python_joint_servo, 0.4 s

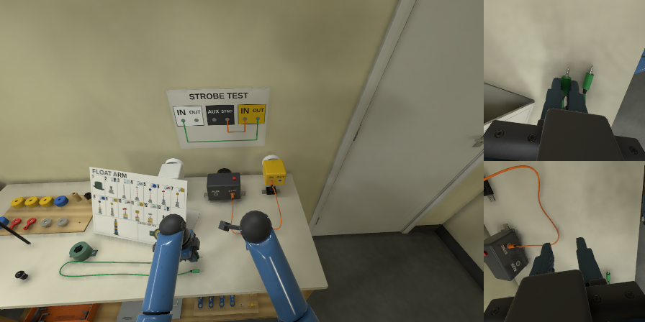R joints -29 5 125 -14 -112 114, 457 -62 185, 37 -5 -93, -93 3 -38, 34. L joints -4 5 101 8 -106 -85, 460 161 44, 0 -14 -99, -100 1 0, 12. Torso joints 698. Base. Camera 114 -4 841, 74 -4 -67, -5 -100 0
right.servo_j([-0.513, 0.094, 2.183, -0.248, -1.951, 1.994])
right.gripper.move(0.034)
left.servo_j([-0.062, 0.080, 1.770, 0.142, -1.842, -1.481])
left.gripper.move(0.012)
torso.move(0.698)
base.move(0.000, 0.000, 0.000)

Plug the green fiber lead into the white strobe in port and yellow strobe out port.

right.servo_j([-0.560, 0.115, 2.143, -0.252, -1.962, 2.040])
left.servo_j([0.120, 0.074, 1.980, 0.195, -1.959, -1.635])
left.gripper.move(0.000)
